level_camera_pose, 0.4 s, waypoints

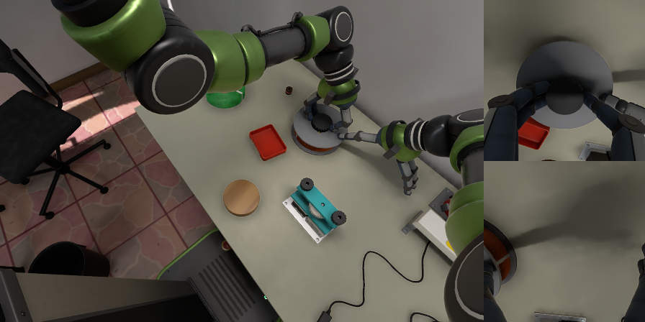R 333 557 277, -4 100 4, 71 6 -70, 126, tips 0 -102 127, 12 102 129, -12 101 129. L 215 528 393, 0 100 1, 72 1 -69, 45, tips 0 33 144, 12 -28 146, -12 -30 146. Base. Camera 588, 0 89 46, 100 1 0
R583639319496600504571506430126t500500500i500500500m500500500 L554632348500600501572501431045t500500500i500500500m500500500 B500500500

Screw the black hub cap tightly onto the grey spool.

R583641318500600500571500430126t500505504 L554632348500600500481500402030t500465486i500525492m500525492
